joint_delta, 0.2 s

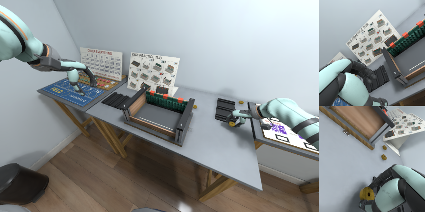R joints 57 60 -42 76 114 -70 -19, 602 -286 43, 1 1 -100, 59 81 1, 13, tips 13 22 104, 13 58 105, 5 37 54. L joints 53 103 -9 122 125 -100 75, 430 331 322, 0 0 -100, -100 0 0, 40, tips 13 -13 105, 20 -65 106, 6 -66 106. Torso joints 208. Base. Camera 170 18 517, 72 17 -67, 20 -98 -3

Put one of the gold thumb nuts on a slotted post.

R520522495560501487564487t501513497i502487496m500500499 L499501501500500501499501t500500500i500500500
